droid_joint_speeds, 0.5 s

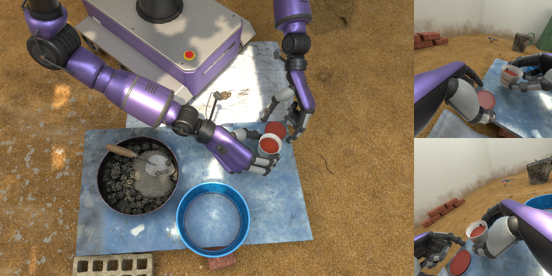R joints 10 18 -23 80 -1 -3 81, 739 -206 182, 41 71 -57, 89 -45 7, 68, tips 26 33 218, 41 130 219, 11 126 219, -18 75 98, -39 74 89. L joints 34 11 -54 62 45 -13 32, 719 -72 126, -6 -68 -73, -100 9 0, 72, tips 26 -15 218, 26 -150 220, 11 -76 125, -17 -72 110, -38 -69 102. Torso joints 175. Camera 833 -685 1242, -25 32 -91, 77 64 1

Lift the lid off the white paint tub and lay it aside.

[-0.38, 0.14, 0.28, 0.49, 0.02, -0.16, -0.02, 0.68, 0.000, 0.000, 0.000, 0.000, 0.000, 0.000, 0.000, 0.000, 0.000, 0.000, 0.000, 0.000, 0.000, 0.000, 0.000, -0.05, 0.01, 0.10, 0.12, -0.11, -0.10, 0.04, 0.54, 0.001, -0.002, 0.002, 0.001, 0.002, 0.000, 0.000, 0.003, 0.002, 0.000, 0.002, 0.012, 0.001, 0.000, 0.002, 0.000]
